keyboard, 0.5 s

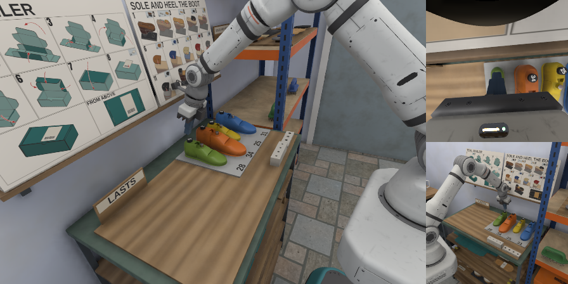R -119 379 731, -30 94 16, 48 0 88, 0. Base. Camera 501, -3 51 86, 100 7 0

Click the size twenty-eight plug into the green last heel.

> d96 r50 s2 i1 j2 z56
